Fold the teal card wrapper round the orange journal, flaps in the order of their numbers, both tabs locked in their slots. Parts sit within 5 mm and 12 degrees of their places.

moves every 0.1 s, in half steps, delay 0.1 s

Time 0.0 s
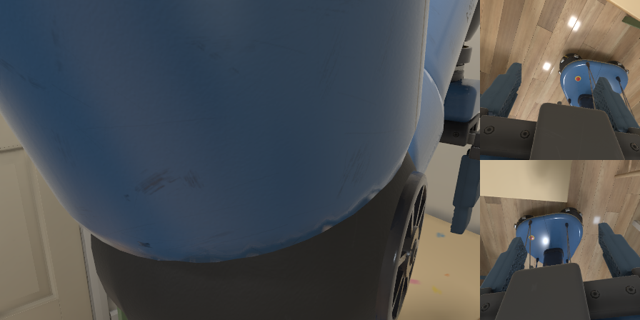C520 R541552340500600500578500438094e501519276 L438561424500600500578500438094e412517350

hold
B501501500
B503503499
B506505497
B509507496
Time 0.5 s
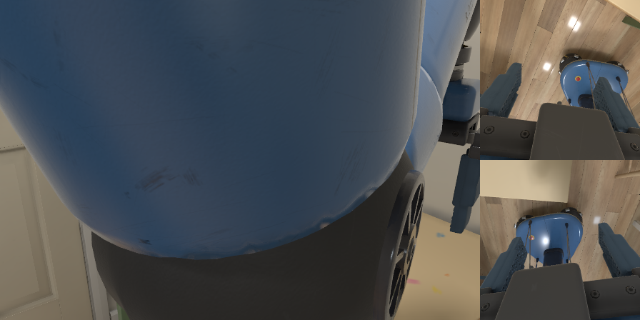C520 R541552341500600500578500437094e501519277 L438561425500600500578500438094e412517350

B513510495
B516513494
B519515493
B521517492
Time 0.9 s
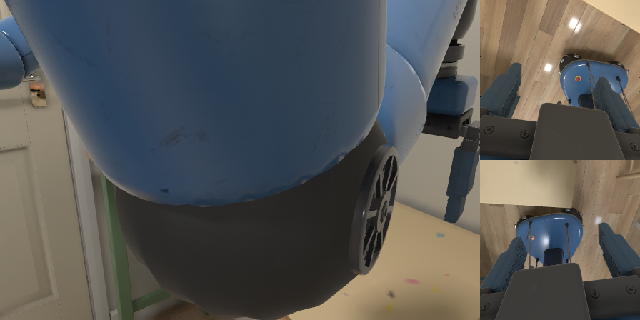C520 R543552347500600500577500436094e501519282 L441561432500600500577500436094e413517357

B523519491
B525521490
B528523489
B530524488
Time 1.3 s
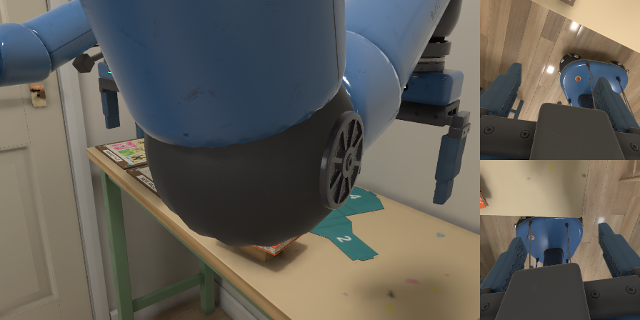C520 R545552357500600500575500434094e501519293 L445561446500600500575500434094e416517371

B532525487
B533527487
B535528487
B536528486
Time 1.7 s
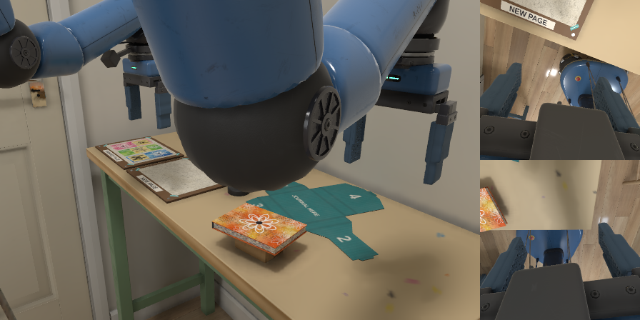C520 R548552371500600500572500431094e502519308 L452561463500600500572500431094e420517389

B537529485
B537530485
B537530485
B537530486
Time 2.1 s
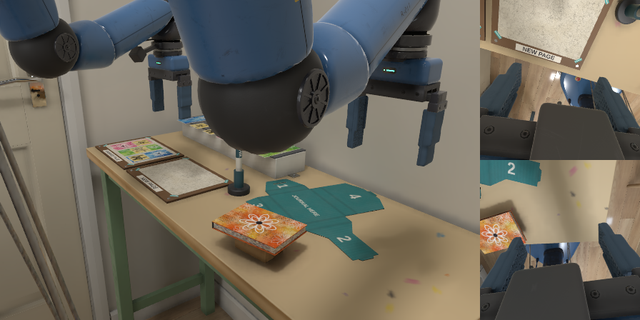C520 R553552387500600500569500428094e504519326 L461561483500600500569500428094e425517410

B537530486
B537530486
B536529485
B535528486
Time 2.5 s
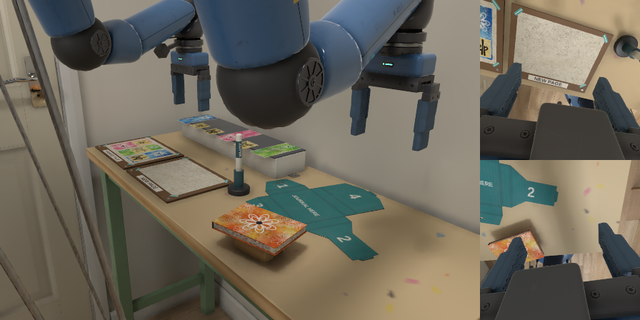C520 R558552402500600500566500425094e507519344 L471561503500600500566500425094e432517431

B533527487
B532525488
L500498498 B530524488
B529523488
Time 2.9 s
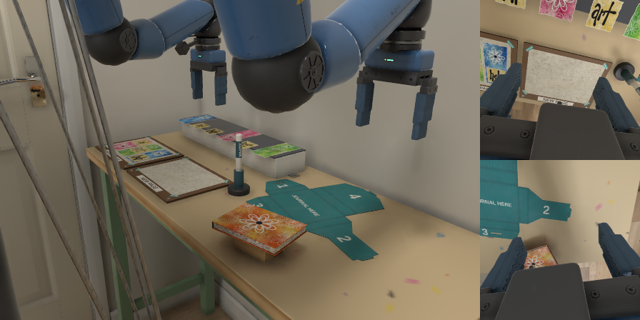C520 R564552416500600500563500422094e510519360 L481561520500600500563500422094e438517450

B526522489
B524519491
B521517492
B519515493
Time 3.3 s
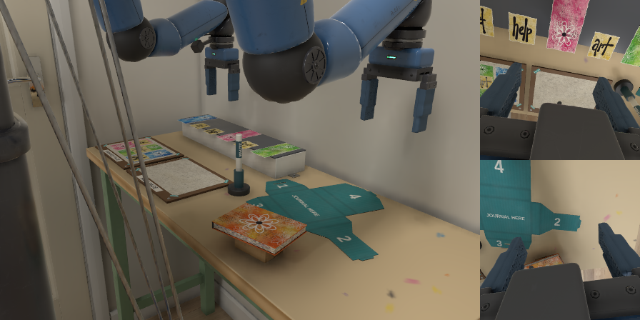C520 R568552426500600500560500420094e513519372 L488561533500600500561500420094e444517465

R499498496 B516513493
B513511495
B510509496
B507506497
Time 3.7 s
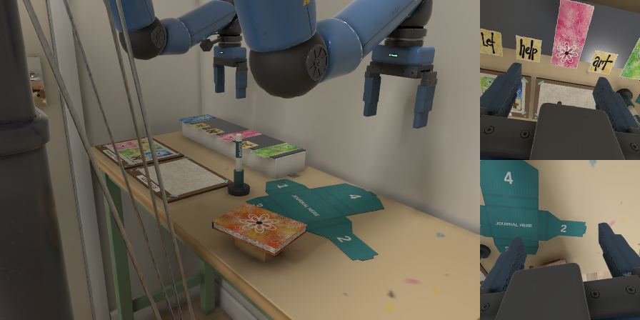C520 R571552432500600500559500419094e515519380 L493561540500600500559500419094e448517474

B504503498
hold
hold
hold
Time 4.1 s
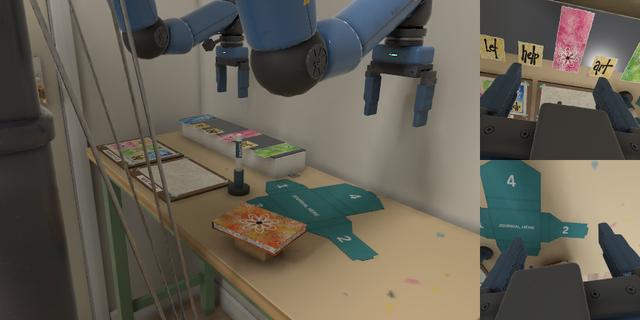C520 R572552433500600500559500419094e516519382 L494561542500600500559500419094e450517477

R500506498e500508500 L500506498e500508500
R500522502e500522500 L500522502e500522500
R500532502e500532500 L500534502e500532500
R500530502e500532500 L500530502e500532500
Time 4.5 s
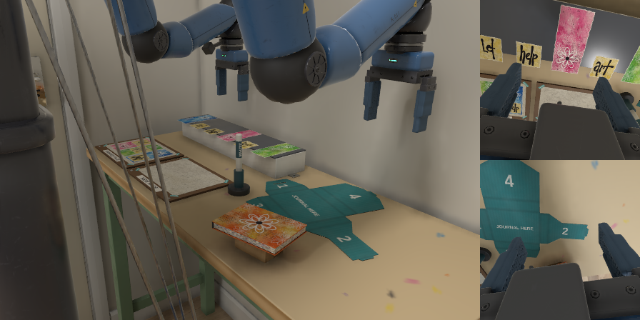C520 R572555433500600500559500419094e516521382 L494564541500600500559500419094e450519477

R500518500e500522500 L500518500e500522500
hold
hold
hold
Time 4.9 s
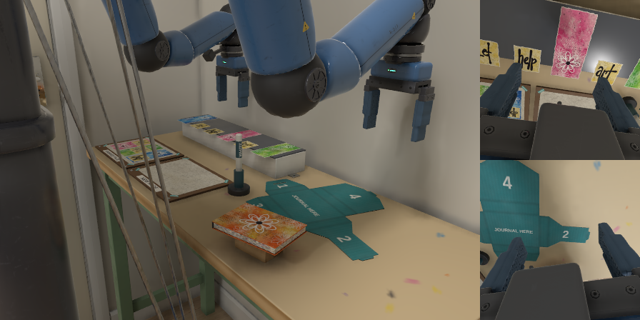C520 R572559433500600500559500419094e516525382 L494568542500600500559500419094e450524477

hold
hold
R469524474500494500474 L524504463498512499487
R440548448500490500460 L548508427496522499474
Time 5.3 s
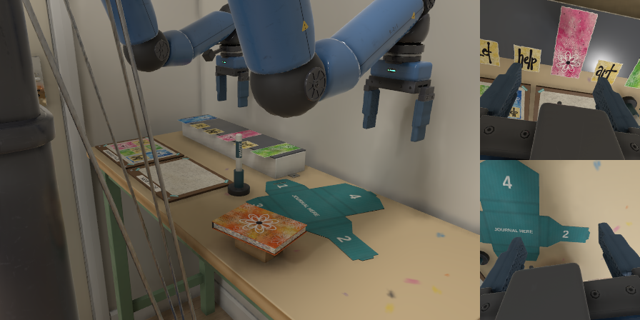C520 R571559433500600500559500419094e516525382 L495568541500600500558500418094e450524477

R427554435500488500460 L555508411496526499500
R427548433500488498460 L550508408495526497465
R427548433498486499460 L546510407495528497500
R427546435498486500460 L539512406494528499480
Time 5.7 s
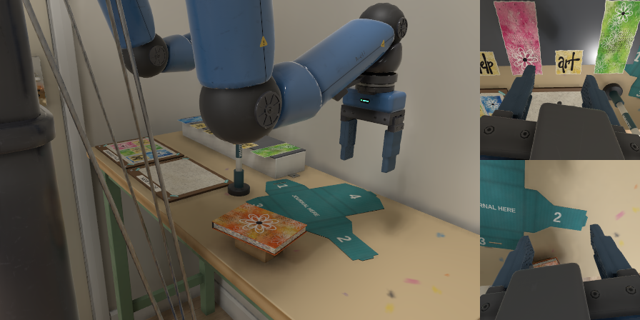C520 R555571419501600500566499425067e500530368 L506570521501600496540496409055e450526470

R427544435500488500460 L533512406494526499500
R427542435500488500460 L528512403493526497487
R428540431498488500466 L522512400493528497500
R430536430498488500500 L517510397494530499487
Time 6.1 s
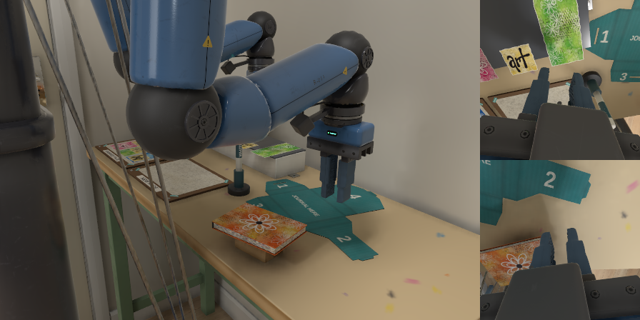C520 R539580405501600499573499432013e483529352 L513573500500600492520492402029e448528462

R442528444500490500500 L509512397494528499500
R458518461500494500500 L503512401492528500491
R479508480 L499514400492530500500
L493514401492530500495
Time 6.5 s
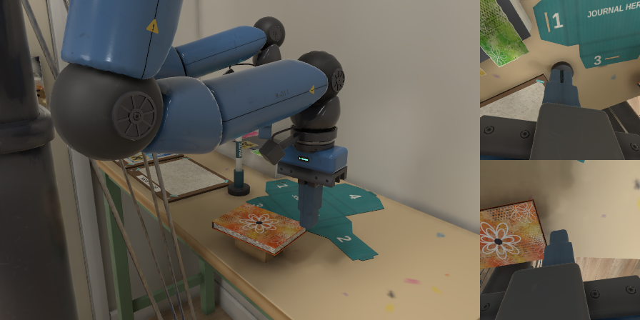C520 R527586394501600499577498437000e470525339 L515575477498599488498488401003e444529455

L485516403492530502500
L479516402492530502500
L471514402494530501500
L463514404494530501500
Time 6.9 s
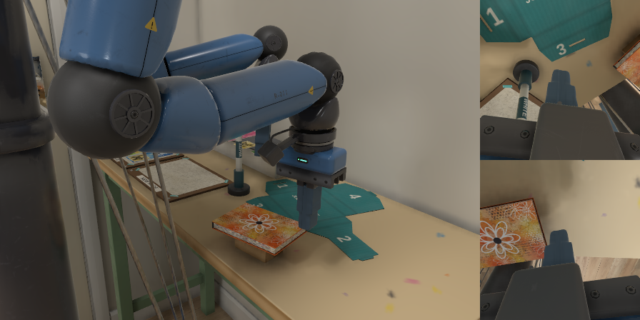C520 R528586394501600499577498437000e470524338 L511579456493598484476483405000e438530451

L456516408492532502500
L450516411490532502500
R500500500500498500500 L445516416492532502500
L443516423493532504500
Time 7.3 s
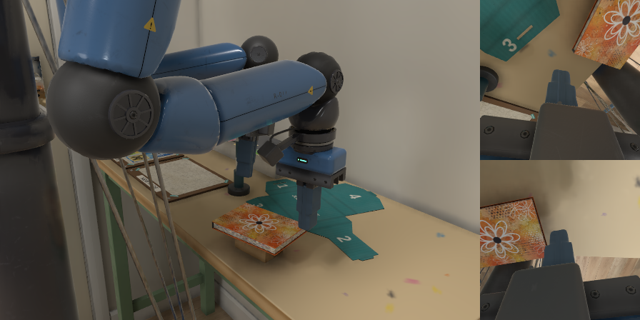C520 R527586394501600499577498437000e470524339 L501582435488598482454478414000e429530449

L448514438493526504500
R500500500 L461510458494518501500
L479506480498510500500
hold
